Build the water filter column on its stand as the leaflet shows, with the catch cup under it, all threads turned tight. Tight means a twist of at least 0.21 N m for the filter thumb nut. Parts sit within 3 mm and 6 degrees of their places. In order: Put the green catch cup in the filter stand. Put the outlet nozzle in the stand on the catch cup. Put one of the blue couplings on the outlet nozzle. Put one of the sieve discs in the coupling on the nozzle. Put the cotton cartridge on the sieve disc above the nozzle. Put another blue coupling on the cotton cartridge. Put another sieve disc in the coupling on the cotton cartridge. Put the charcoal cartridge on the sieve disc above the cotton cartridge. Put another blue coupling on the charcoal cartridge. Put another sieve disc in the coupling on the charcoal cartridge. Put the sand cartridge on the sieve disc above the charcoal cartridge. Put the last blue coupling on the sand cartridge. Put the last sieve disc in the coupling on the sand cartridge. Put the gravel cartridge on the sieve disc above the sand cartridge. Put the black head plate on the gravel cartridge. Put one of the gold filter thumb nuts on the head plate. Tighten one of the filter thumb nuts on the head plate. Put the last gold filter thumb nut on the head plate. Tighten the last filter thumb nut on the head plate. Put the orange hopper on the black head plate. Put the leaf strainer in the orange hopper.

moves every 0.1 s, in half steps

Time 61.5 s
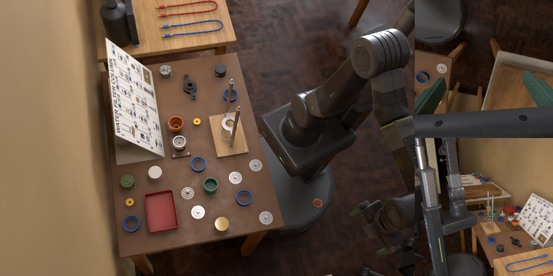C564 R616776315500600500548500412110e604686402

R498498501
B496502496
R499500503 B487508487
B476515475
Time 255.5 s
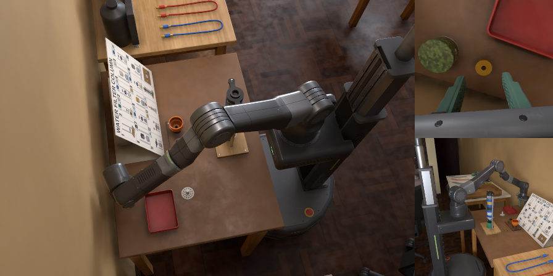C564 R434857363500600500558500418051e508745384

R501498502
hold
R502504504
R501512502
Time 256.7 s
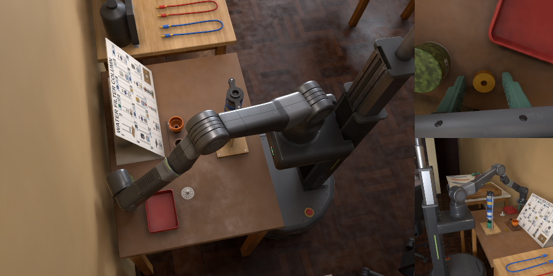C564 R435870363500600500558500418051e505754382

hold
R501498502500500500466
hold
hold
hold
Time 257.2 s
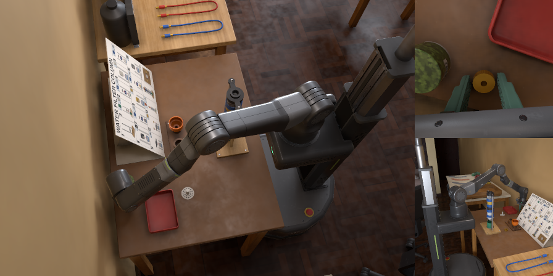C564 R435870363500600501558500418029e505754382

hold
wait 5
R503498503
hold
hold
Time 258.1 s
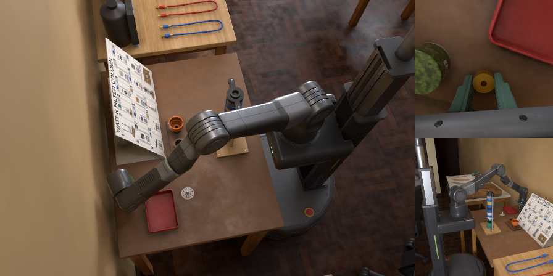C564 R435870364500600500558500418028e505754382

hold
R501484502
R503468503
R519450507
R536438512
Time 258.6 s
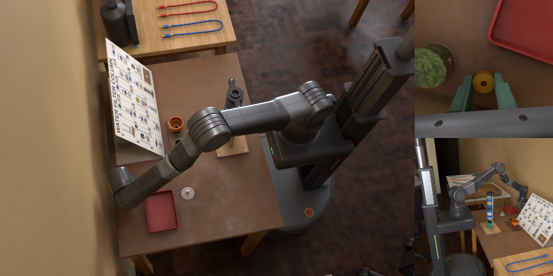C564 R436865364500600500558500418028e507748383

R555428519
R569428526
R577428533
R576430536
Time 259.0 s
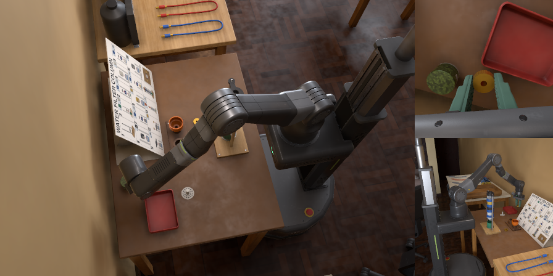C564 R450850369499600500558501418028e517729387

R577434537
R577436539
R576436542
R575436545
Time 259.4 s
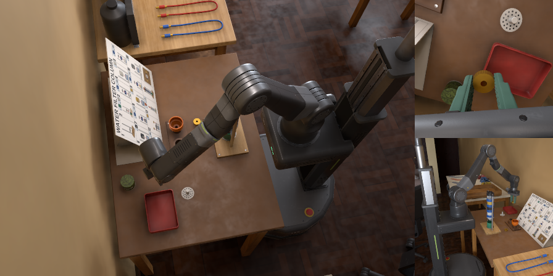C564 R466836378499600500558501418028e531712394

R576436546
R574436547
R573438548
R574438550
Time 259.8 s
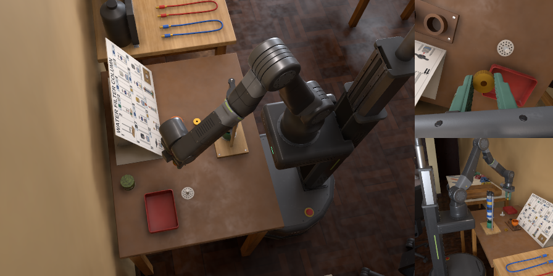C564 R482822388499600500558501419028e547698404

R574438550
R574438550
R572438551
R573438553
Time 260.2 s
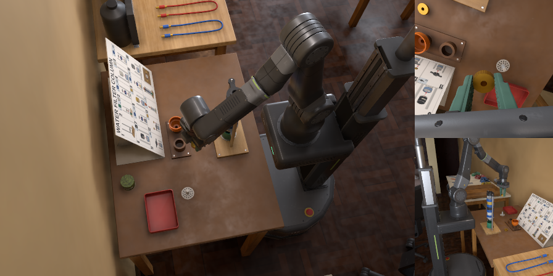C564 R498809399499600500558500418028e565689414

R573438553
R573438553
R572438551
R569438550
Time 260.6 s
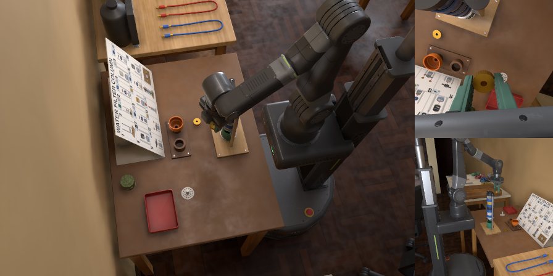C564 R513796410499600500558500418028e588684426

R562444544
R553452535
R539466524
R525478515
